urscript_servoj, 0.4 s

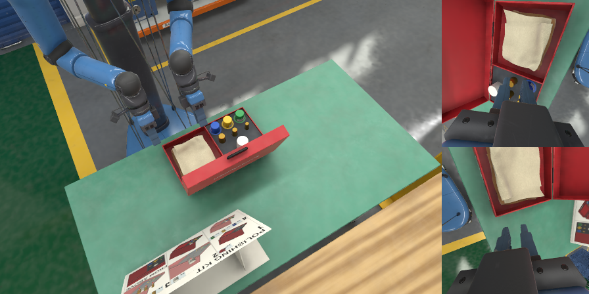R joints -21 -16 117 -11 -80 -61, 403 -135 941, 39 -5 -92, 91 -12 39, 22. L joints -32 -6 109 -11 -78 -66, 452 34 957, 45 -6 -89, -88 12 -45, 22. Torso joints 821. Base. Camera 989 -243 1843, -40 26 -88, 60 80 -4
servoj([-0.3702, -0.2845, 2.0344, -0.1909, -1.3939, -1.0681]) # right
rq_move(195) # right
servoj([-0.5553, -0.0986, 1.9001, -0.1885, -1.3683, -1.1569]) # left
rq_move(194) # left
set_torso([0.821])
set_base([0.000, 0.000, 0.0000])

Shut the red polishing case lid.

servoj([-0.1755, -0.3087, 2.1345, -0.0957, -1.5290, -1.2665]) # right
rq_move(8) # right
servoj([-0.4616, 0.0531, 1.9390, -0.1620, -1.4851, -1.2671]) # left
rq_move(65) # left
